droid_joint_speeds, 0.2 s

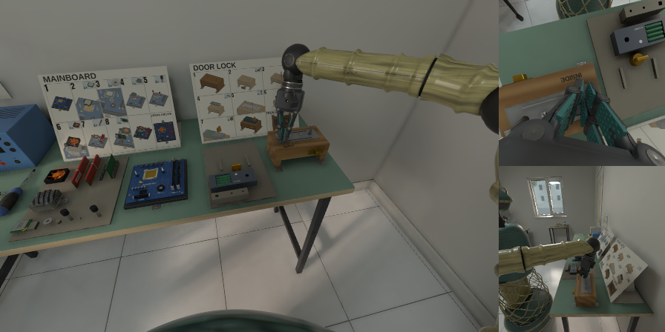R joints 107 23 75 83 120 90 -113, 773 -3 910, -26 5 -96, 18 98 0, 8. Torso joints 488. Camera 132 13 1343, 73 12 -68, 16 -99 0

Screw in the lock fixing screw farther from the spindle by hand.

[0.12, 0.14, -0.15, 0.19, 0.14, -0.61, 1.88, 1.00, 0.000]
